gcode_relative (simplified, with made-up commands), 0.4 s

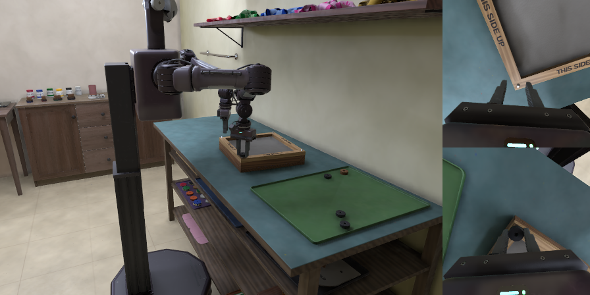R 412 -80 94, 0 0 -100, -63 78 0, 32. L 434 233 118, 0 0 -100, -44 -90 0, 40. Base. Camera -109 -1339 608, 29 89 -34, 95 -31 0

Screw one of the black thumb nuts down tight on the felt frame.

T1 G91 G1 X-0.5 Y-0.1 Z-0.2 A-0.1 B0.0 C-46.5 S26.7
